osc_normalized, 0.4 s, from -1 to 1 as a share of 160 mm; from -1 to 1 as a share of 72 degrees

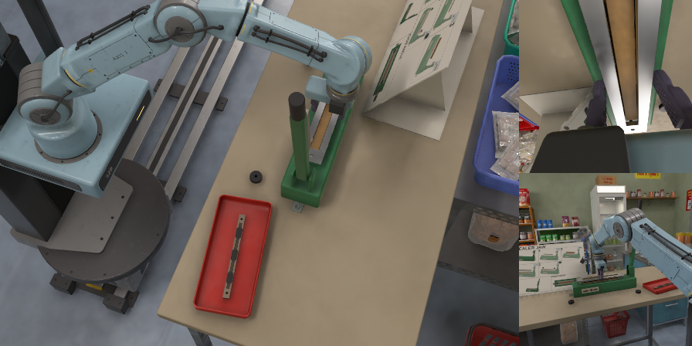R 685 189 89, 0 1 -100, -100 0 0, 51. Base. Camera 823 -599 1329, -18 42 -89, 94 34 -3

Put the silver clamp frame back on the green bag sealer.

[-0.003, 0.003, -0.061, 0.000, 0.000, 0.000, -0.15, 0.000, 0.000, 0.000]
